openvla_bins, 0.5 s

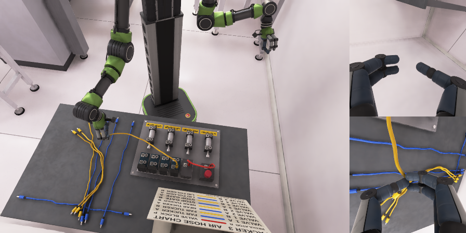R -353 105 1031, 11 76 64, 2 64 -77, 0, tips 0 -6 130, 12 5 131, -12 4 131. L 553 -371 1144, 17 98 -4, 1 4 100, 31, tips 0 24 129, 12 -24 130, -12 -24 130. Base. Camera 1073, 2 -51 -86

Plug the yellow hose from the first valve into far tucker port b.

128 130 128 129 128 128 0 128 128 128 128 128 128 128 128 128 128 130 127 129 128 128 63 128 128 128 128 128 128 128 128 128 129 128 128
